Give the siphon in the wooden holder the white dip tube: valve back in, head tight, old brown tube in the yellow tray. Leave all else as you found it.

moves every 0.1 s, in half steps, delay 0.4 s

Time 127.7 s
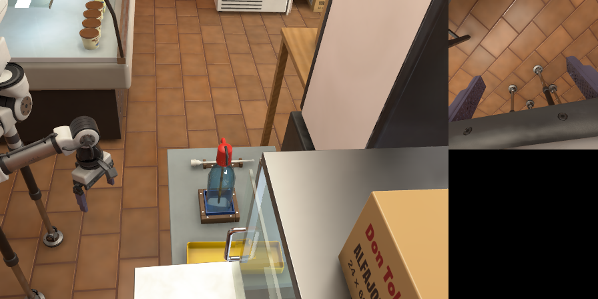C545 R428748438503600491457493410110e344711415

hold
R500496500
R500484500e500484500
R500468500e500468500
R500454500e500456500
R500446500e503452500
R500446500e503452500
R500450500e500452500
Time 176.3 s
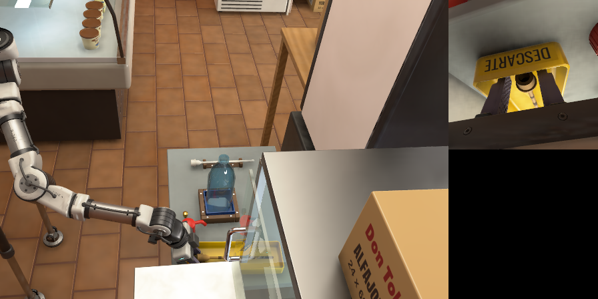C545 R503796419546589504493500600035e389735434

R472418535
R468426564500498500500
R472444596
R478464615502498499500e483508499
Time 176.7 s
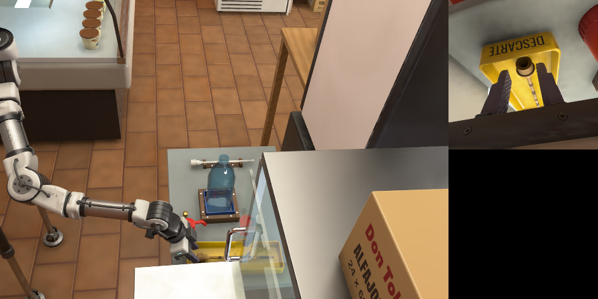C545 R501787419546589504493500600035e385733431

R482484629502498499500e494514505
R485492629502498499500e505518512
R486498631502498499500e516518515
R488498630502498499500e521518519
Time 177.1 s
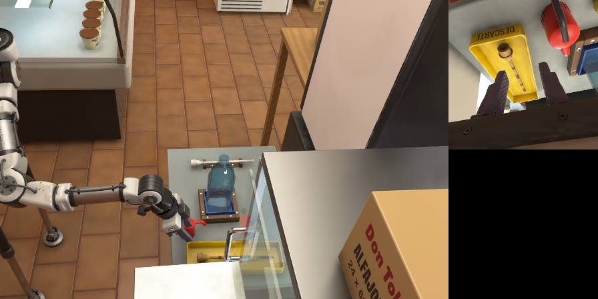C545 R494772434546589503492500600042e378731427

R488500630500498497500e530518522
R488500630e536518527
R488500630502496499500e542516530
R487500628e547516536
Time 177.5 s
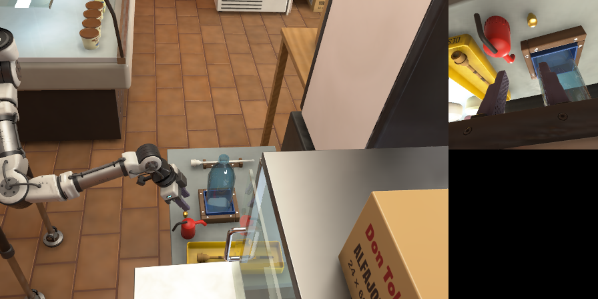C545 R491770460547588504491500600042e380734430

R488508627e551516541
R492520626500498497500e552520548
R499542615e547524552
R504556597
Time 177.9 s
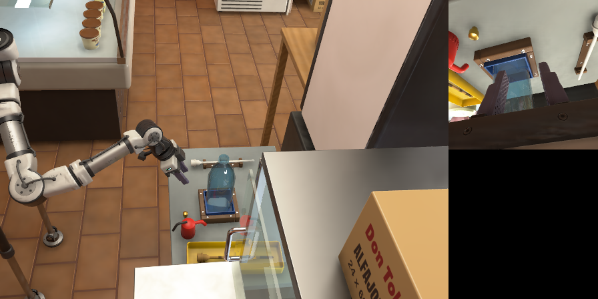C545 R489770483548587505490500599042e386737434

R509558569500498500500
R510548542
R504528517
R500510506
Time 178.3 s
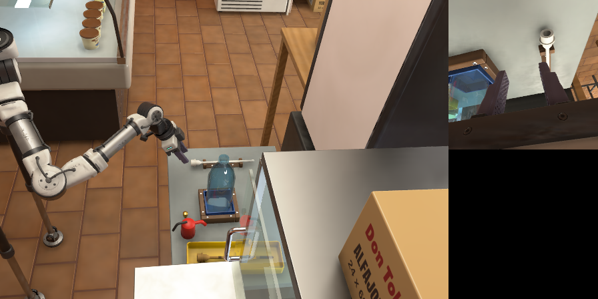C545 R488774509549587506488500599042e396741444

R500500500
hold
R503504500500500500496
R508520501
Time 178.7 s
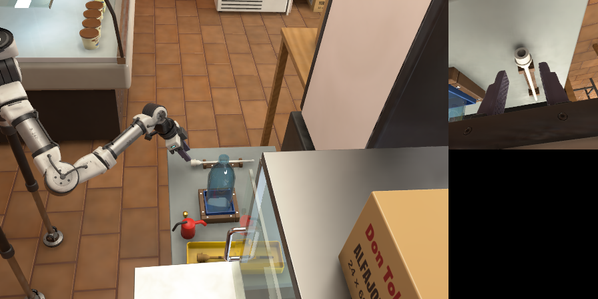C545 R490784519549587506488500599042e400745450

R514536501
R514542501500502500496
R510540499e497508505
R503536500502500499496
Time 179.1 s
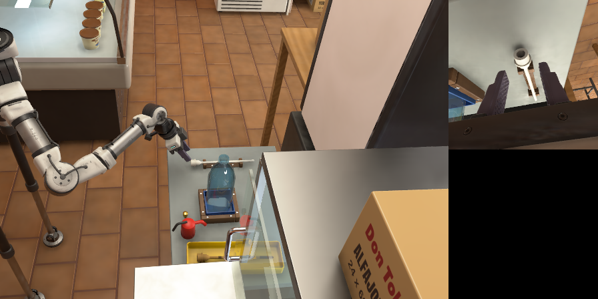C545 R490785519549587506488500599042e400746451

R500532500
R500520500500500500497
hold
hold
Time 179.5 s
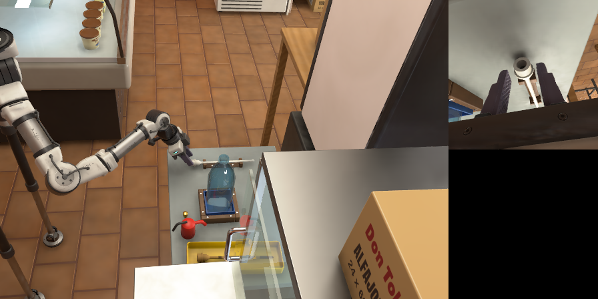C545 R492792519549587505489500599035e400748453

R500500500500500500496
hold
R500500500500500500496
hold
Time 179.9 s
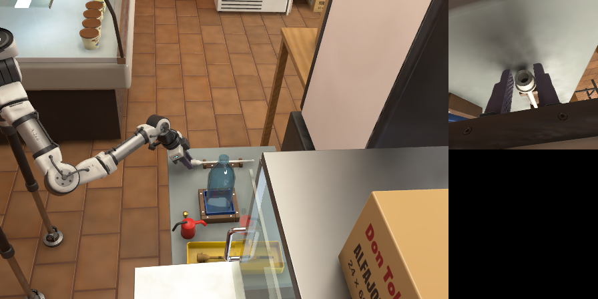C545 R492797519550587506488500599028e399749453

hold
hold
R500474500500500500497
R500446500
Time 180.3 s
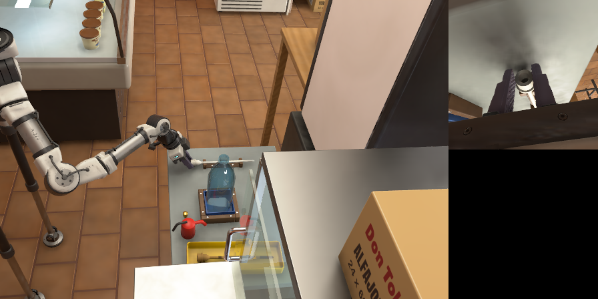C545 R492797519550587506488500599023e399749453

R500426497e517470486
R503422495499498498500e520464483
R508414488496494498500
R513408481493490498500
R518394471490486495500
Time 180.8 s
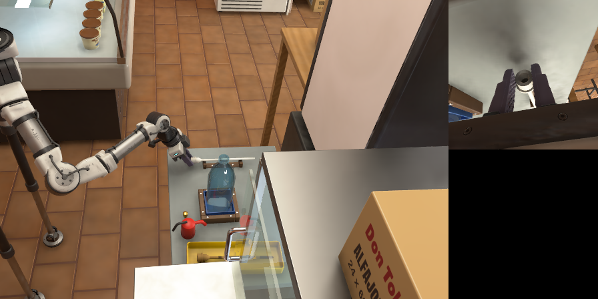C545 R492791519550587506488500599022e400748453

R522384465488484495500e525430471
R523376462488482495500e525422471
R523374462488482495500e523420475
R523374462486482496500e520420477
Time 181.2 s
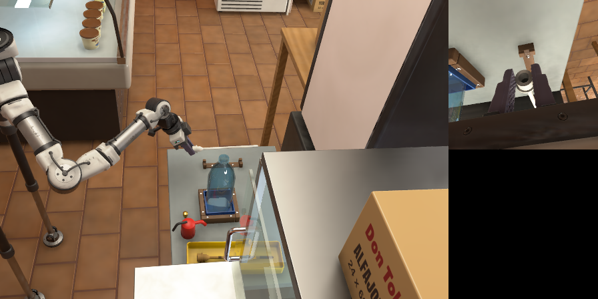C545 R494771516550586505484504599022e405737448

R524374461485482495500e518418481
R524376461485480495500e515416484
R523376459483478493500e509420487
R524376458477472491500e509414489
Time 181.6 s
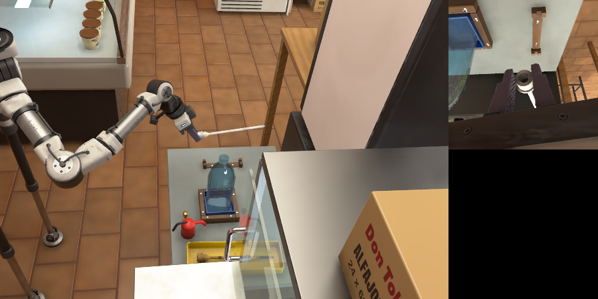C545 R498746508553585504471513595022e410720442

R527376455468462491500e505414490
R529380454457450487500e498412489
R530384453447440485500e488414489
R528400452439436484500e487426491
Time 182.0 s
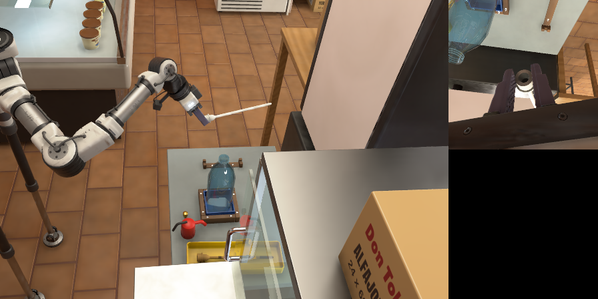C545 R503720500556583503458525587022e412703439

R526416456434434485500e485440492
R526428459430434486500e481442490
R523446462429434488500e478452490
R521452466426436488500e475454490
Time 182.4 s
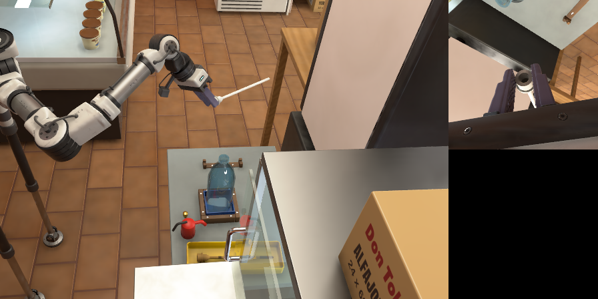C545 R508696491563578498435554554022e411686437

R521460469421438489500
R521464469420440490500
R519468470420442493500
R516472470418444494500
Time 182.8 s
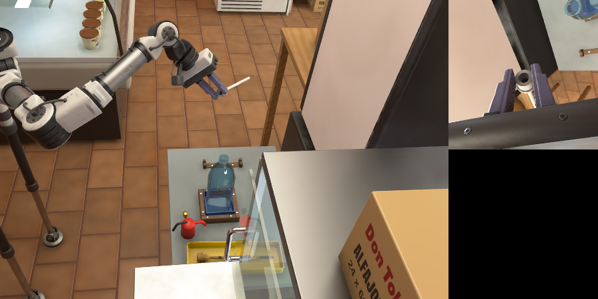C545 R513683484570571493429570498022e408678436

R516472473415446494500e472464492
R515476474419452496500e475462495
R513478478431462496500e479468497
R508486485458476497500
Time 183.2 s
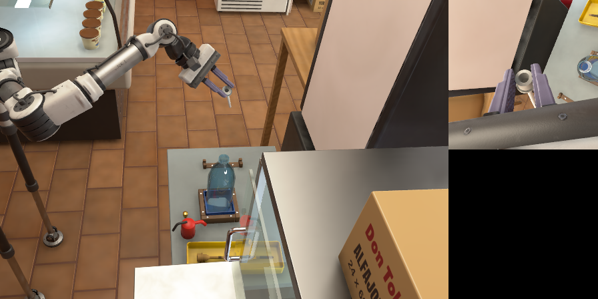C545 R517675477579560487451549427022e402669434

hold
hold
hold
R498516501
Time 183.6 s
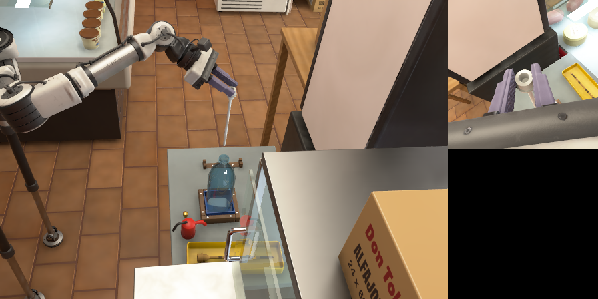C545 R520670472585551483479503402022e398663433

R498532501
R500542500
R500544500
R500552500
